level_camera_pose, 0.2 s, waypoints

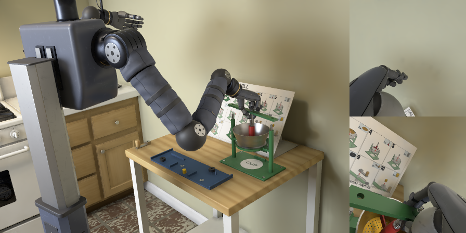R 263 472 1296, 14 99 7, 93 -16 33, 2, tips 17 40 122, 24 55 124, 6 57 123, -10 43 56, -22 42 51. L -165 82 1612, 98 19 0, 3 -16 -99, 96, tips 15 12 123, 21 -106 124, 4 -106 125, -13 -107 122, -28 -104 102. Base. Camera 693, -3 33 94, 100 8 0
R566618574514599507593484533002t500500500i500500500m500500500r500500500l500500500 L459521653598519500503484401096t500500500i500500500m500500500r500500500l500500500 B500500500

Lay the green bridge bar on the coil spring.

R566618574514599507593484533000t497514495i499495499m500492496r500499500
